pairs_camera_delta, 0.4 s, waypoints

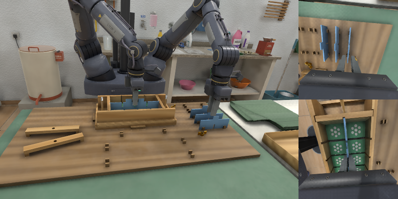R -62 10 807, -7 90 44, 21 44 -87, 3. L 253 47 751, -7 90 44, 20 44 -87, 17. Base. Camera 452, 7 -90 -43

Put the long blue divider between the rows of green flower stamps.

R: position x=+1 y=+1 z=+1 rotation rx=+0.0 ry=+0.1 rz=-0.1 grip=-3 | L: position x=-3 y=+37 z=+18 rotation rx=+0.1 ry=-0.5 rz=-0.2 | base forward=+0 left=+0 turn_left=+0.0
